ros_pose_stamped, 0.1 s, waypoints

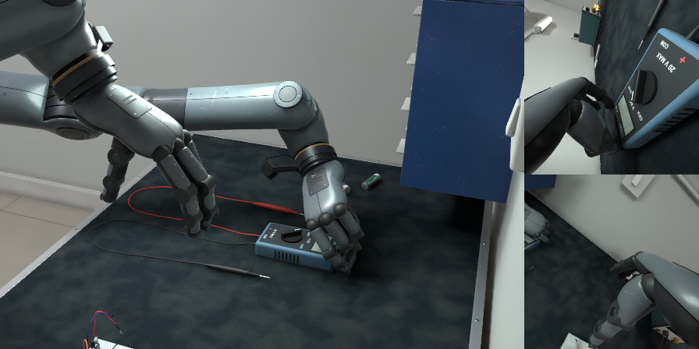R 624 96 219, 0 0 -100, 100 0 0, 96, tips 17 -13 122, 29 106 124, 6 107 125, -18 107 121. L 791 357 26, 59 -1 -80, -14 98 -11, 26, tips 14 -15 123, 26 -70 125, 6 -44 66, -13 -41 58. Camera 934 -429 559, -30 84 -45, 94 34 1
right_pose: {position: {x: 0.6237, y: 0.0963, z: 0.2190}, orientation: {x: -0.707, y: -0.707, z: 0.000, w: 0.000}}
right_gripper: {position: 0.0960}
right_thumb: {thumb_x: 0.0168, thumb_y: -0.0127, thumb_z: 0.1219}
right_index: {index_x: 0.0291, index_y: 0.1059, index_z: 0.1235}
right_middle: {middle_x: 0.0056, middle_y: 0.1070, middle_z: 0.1246}
right_ring: {ring_x: -0.0180, ring_y: 0.1068, ring_z: 0.1211}
left_pose: {position: {x: 0.7910, y: 0.3574, z: 0.0257}, orientation: {x: -0.084, y: 0.946, z: -0.030, w: 0.311}}
left_gripper: {position: 0.0257}
left_thumb: {thumb_x: 0.0138, thumb_y: -0.0150, thumb_z: 0.1234}
left_index: {index_x: 0.0256, index_y: -0.0704, index_z: 0.1249}
left_middle: {middle_x: 0.0056, middle_y: -0.0441, middle_z: 0.0664}
left_ring: {ring_x: -0.0133, ring_y: -0.0409, ring_z: 0.0583}

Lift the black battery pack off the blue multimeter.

right_pose: {position: {x: 0.6238, y: 0.0961, z: 0.2189}, orientation: {x: -0.707, y: -0.707, z: 0.000, w: 0.000}}
left_pose: {position: {x: 0.7930, y: 0.3497, z: 0.0721}, orientation: {x: -0.220, y: 0.924, z: 0.017, w: 0.313}}
left_gripper: {position: 0.0119}
left_thumb: {thumb_x: 0.0183, thumb_y: -0.0246, thumb_z: 0.1224}
left_index: {index_x: 0.0247, index_y: -0.0611, index_z: 0.1231}
left_middle: {middle_x: 0.0056, middle_y: -0.0451, middle_z: 0.0633}
left_ring: {ring_x: -0.0134, ring_y: -0.0423, ring_z: 0.0566}
